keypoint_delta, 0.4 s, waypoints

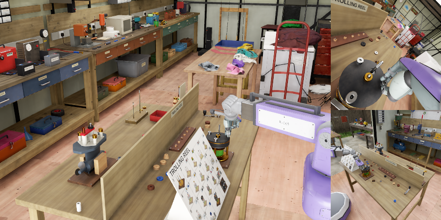R 313 764 1642, -1 100 -1, 27 1 96, 8, tips 9 36 121, 23 56 121, 6 62 123, -8 29 69, -16 30 60. Base. Camera 907, 0 36 93, 100 0 0

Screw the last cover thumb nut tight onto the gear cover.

R502499500488501521510500482t509512496i499498499m499488495r500500495l500501497 B500500500
